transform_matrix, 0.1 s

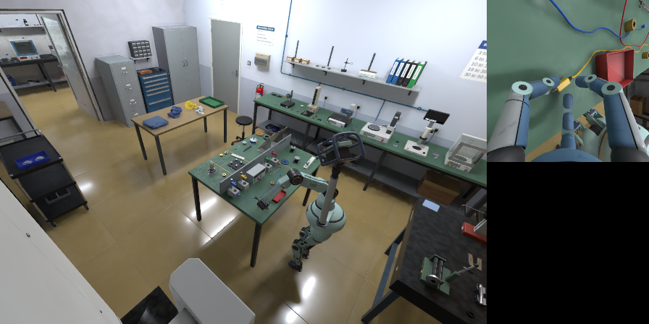R 429 259 35, 23 -62 -75, -67 -66 34, 28, tips 0 -23 147, 19 11 146, -19 11 146. Base. Camera -149 1499 1551, 45 -66 -61, -80 -59 5
matrix: 0.702 -0.673 0.233 0.429 -0.425 -0.658 -0.621 0.259 0.572 0.337 -0.748 0.035; gripper: 0.028; thumb: 0.000 -0.023 0.147; index: 0.019 0.011 0.146; middle: -0.019 0.011 0.146
base: 0.000 0.000 0.000

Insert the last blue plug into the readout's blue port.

matrix: 0.707 -0.670 0.226 0.433 -0.416 -0.652 -0.634 0.237 0.572 0.354 -0.740 0.058; gripper: 0.029; middle: -0.018 0.012 0.146
